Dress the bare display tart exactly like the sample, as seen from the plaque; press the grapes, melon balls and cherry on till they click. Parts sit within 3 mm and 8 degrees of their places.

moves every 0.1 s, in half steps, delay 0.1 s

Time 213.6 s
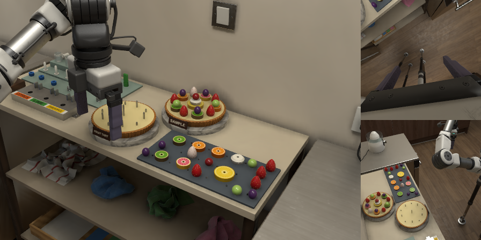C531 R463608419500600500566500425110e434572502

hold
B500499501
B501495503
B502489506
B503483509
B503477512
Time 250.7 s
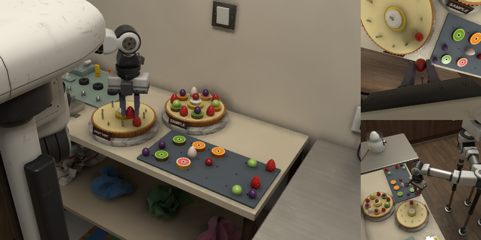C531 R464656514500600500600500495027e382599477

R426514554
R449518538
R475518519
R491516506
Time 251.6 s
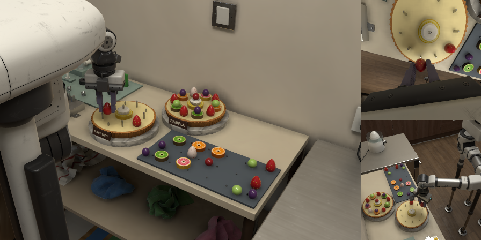C531 R447660526500600500600500495027e375602472

R500512500
R500526500
R500540500
R500542500
R500538500
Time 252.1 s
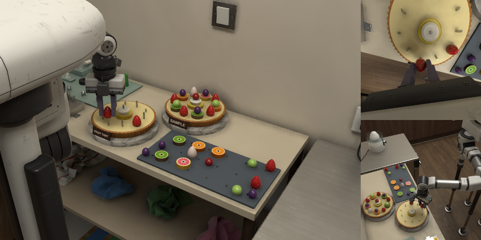C531 R447665526500600500600500495027e375604472

R500530500
R500520500
R500512500
R500506500
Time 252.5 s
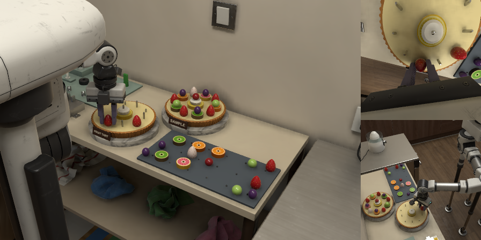C531 R447671526500600500600500495027e375607472

hold
hold
R500502500500500500510
R500502500500500500507
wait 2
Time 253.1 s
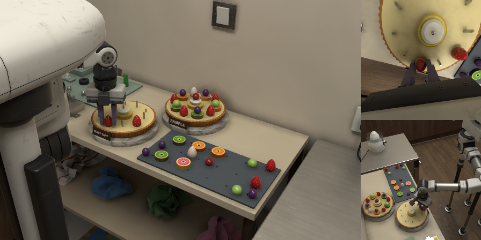C531 R447672526500600500600500495031e375608472

R500490500
R500472500
R500452500
R500442500e498476496
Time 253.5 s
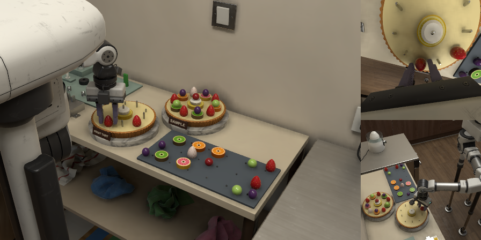C531 R447671526500600500600500495034e375606472

R517446490e508482506
R547462474e519486515
R578478457
R596490445
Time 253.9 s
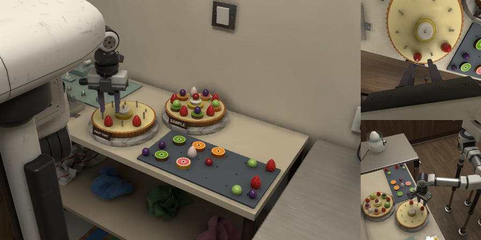C531 R451659524500600500600500495034e377602473

R601492441
R604496441
R605498439
R605500439
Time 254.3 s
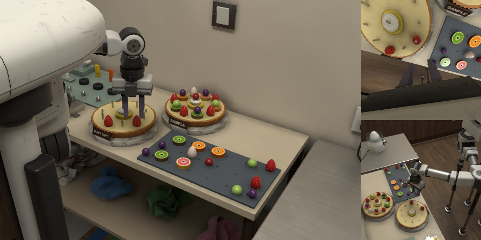C531 R472658512500600500600500495034e388600481

R604502441
R604502441
R605502439
R605502439
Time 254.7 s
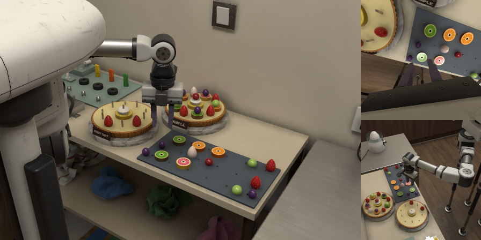C531 R494658501499600500600501495034e405599489

R604504441
R603506443
R603508440
R604508441
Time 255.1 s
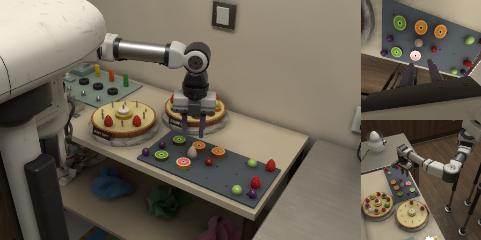C531 R513658490500600500600500495034e426598494

R604510441
R604514441
R601522441
R599528445
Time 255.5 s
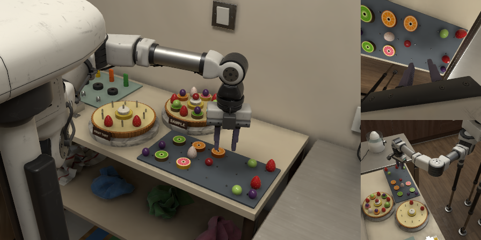C531 R537661477499600500600501495034e449599494

R584534453
R557538467
R530536482
R512526494
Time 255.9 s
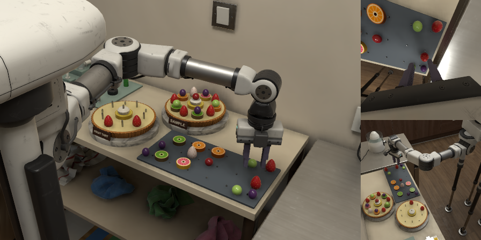C531 R554666468500600500600500495034e468603490

R503514499
hold
hold
hold
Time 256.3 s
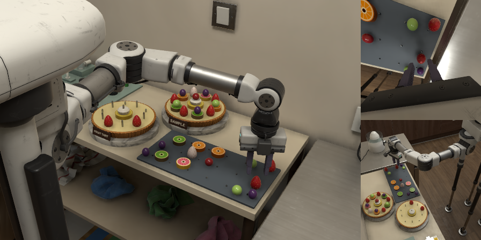C531 R556671466500600500600500495034e469605490

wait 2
R501514498
R503530499
R501546498
R500548500
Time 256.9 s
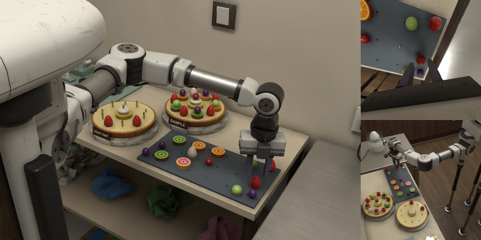C531 R556675466500600500600500495034e470606489

R500536500
R500520500
hold
hold
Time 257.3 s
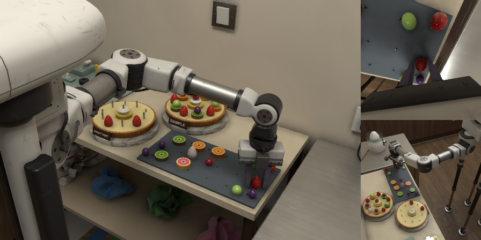C531 R556681466500600500600500495034e470610489

R500500500500500500480
hold
hold
hold
hold
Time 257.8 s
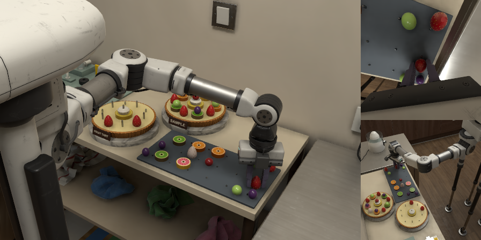C531 R556681466500600500600500495028e470610489

hold
R499482502e499496502
R497462505e493490503
R484436520
R465424537
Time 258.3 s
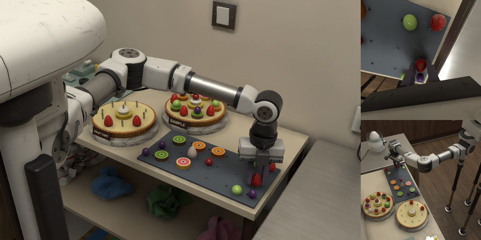C531 R556678467500600500600500495027e469609490

R446426557
R435442569
R426458578
R424468581
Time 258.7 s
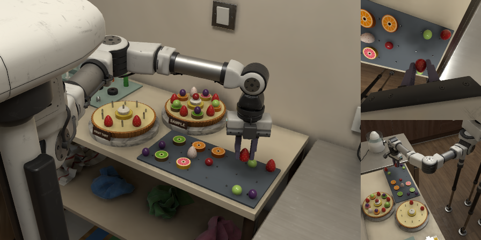C531 R548665475500600500600500495027e457602493

R423476583
R421482582
R421486582
R420488583
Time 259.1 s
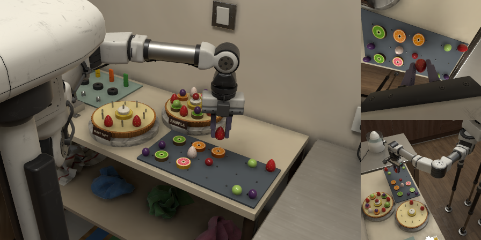C531 R530658493500600500600500495027e440599495

R422492585
R422494585
R422496585
R420498583
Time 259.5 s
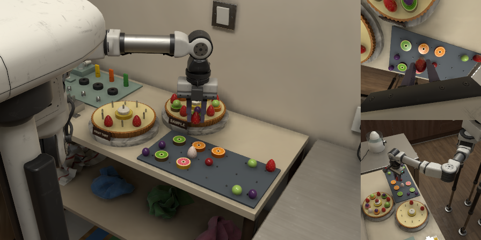C531 R515657508500600500600500495027e425598494

R420500583
R420500583
R422500585
R423502583
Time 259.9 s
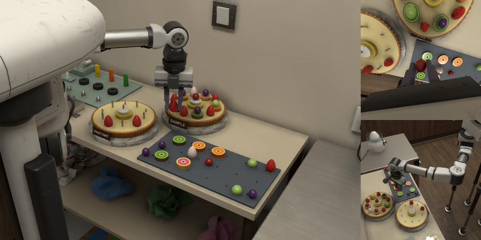C531 R497656527500600500600500495027e413599492

R423506580
R428508576
R441512561
R460516543
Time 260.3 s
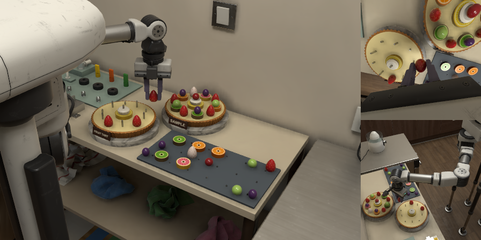C531 R481657543500600500600500495027e408600491

R481518521
R493514507
R500508500
hold
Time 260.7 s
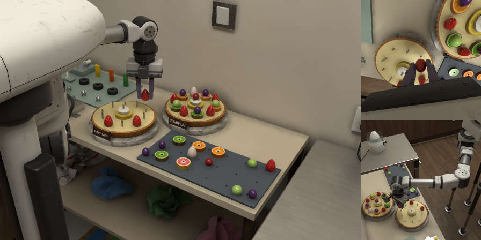C531 R475660549500600500600500495027e407602490

hold
R500500500
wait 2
R501512498
R503526499
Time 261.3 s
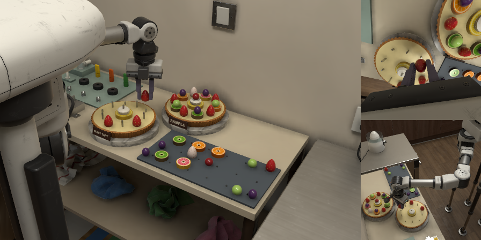C531 R475661549500600500600500495027e407602490

R503538499
R501542498
R498538499
R500530500
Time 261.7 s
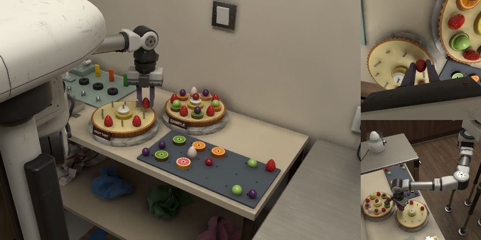C531 R476667549500600500600500495027e407605491

R500520500
R500514500
hold
R500502500
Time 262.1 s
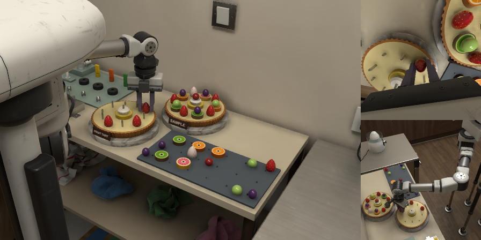C531 R475672549500600500600500495027e407608491

hold
hold
R500502500500500500510
R500502500500500500507
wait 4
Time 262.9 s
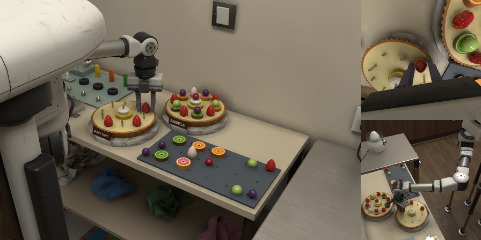C531 R475672549500600500600500495034e407608491

R500490500
R500476500
R500458500e498486499
R500442500
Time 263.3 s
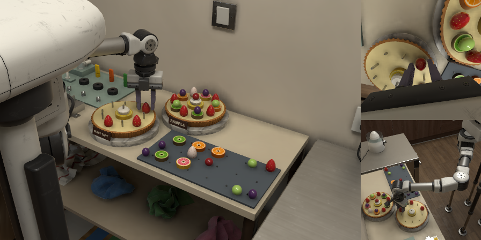C531 R475670549500600500600500495034e407607491

R509442487
R526454467
R544474443
R557486425
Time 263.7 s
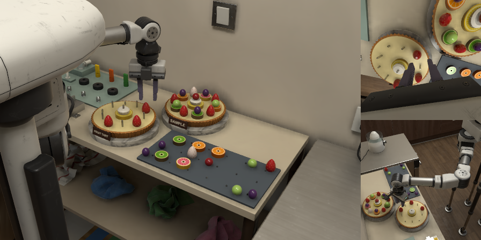C531 R478659546500600500600500495034e406602490

R564496415
R566500412
R566502412
R566506412
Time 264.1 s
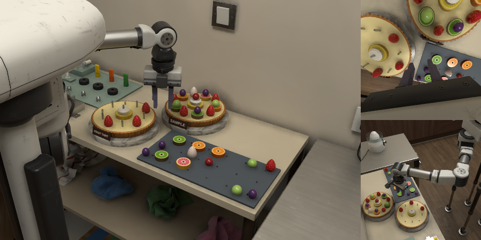C531 R492658527500600500600500495034e409600491

R566510412
R566514412
R563524417
R558536423
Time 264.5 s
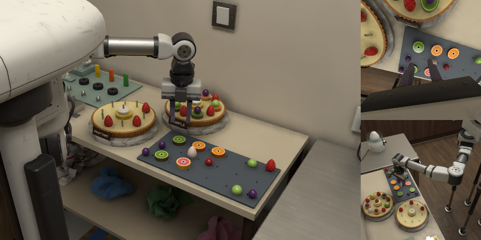C531 R504660512500600500600500495034e416600493

R544542440
R528542463
R511536484
R503524495
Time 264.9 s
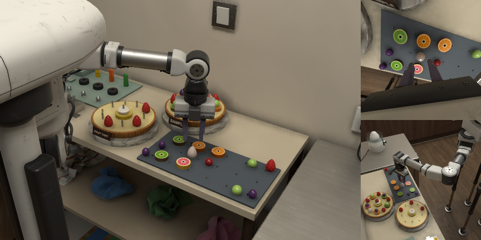C531 R514669499500600500600500495034e424603495

R500512500
hold
R500502500
hold
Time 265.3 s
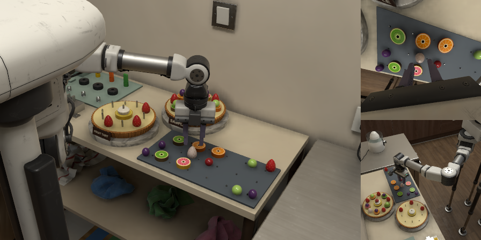C531 R514671499500600500600500495034e425605495

R500500500
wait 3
R498516503
R495532504
R495544504
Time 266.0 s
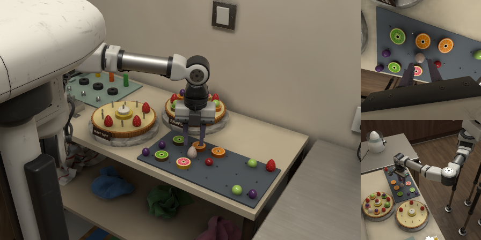C531 R514671499500600500600500495034e425605495

R499546502
R500536500
R500520500
R500508500
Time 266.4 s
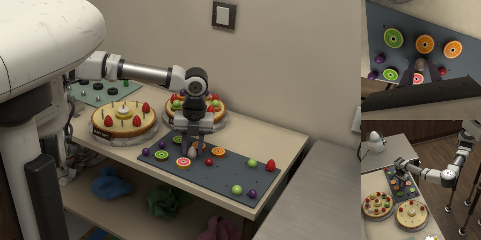C531 R513681500500600500600500495034e425609495

hold
hold
R500498500500500500480
hold
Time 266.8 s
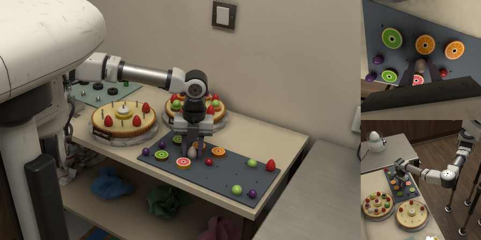C531 R513682500500600500600500495034e425610495

hold
hold
hold
hold
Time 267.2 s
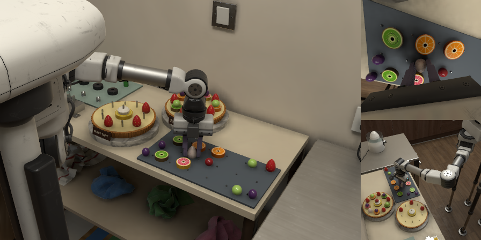C531 R513681500500600500600500495027e425610495

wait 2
R500482500e497496501
R497458505e493488500
R484430520
R468416536
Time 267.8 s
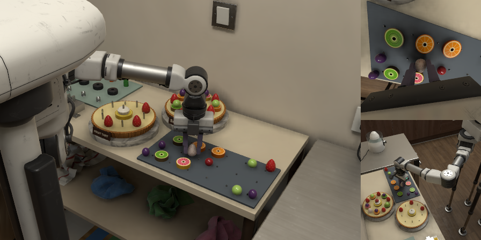C531 R513679500500600500600500495027e424609495

R448422557
R435438572
R426456582
R424466586
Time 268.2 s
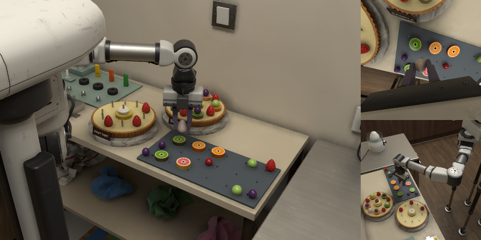C531 R506664508500600500600500495027e415601493

R421478589
R421484589
R420490588
R418494589
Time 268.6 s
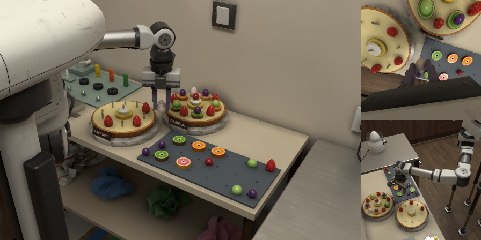C531 R487657528500600500600500495027e406599490

R418498589
R421502589
R421504589
R425508584
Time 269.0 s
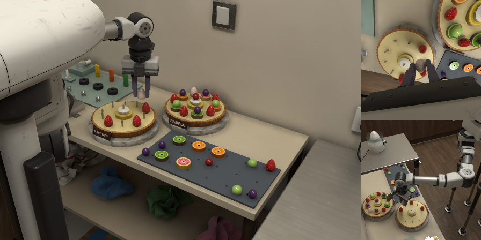C531 R470656546500600499600500495027e401600488

R439514567
R458520546
R478518524
R493514510
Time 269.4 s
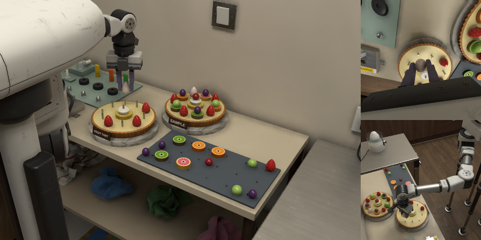C531 R457658560500600499600500495027e402602489

hold
R501504498
hold
hold
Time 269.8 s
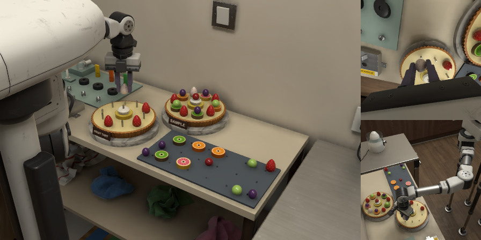C531 R456660561500600500600500495027e402603489

hold
R500512500
R501526498
R501538498
R500542500
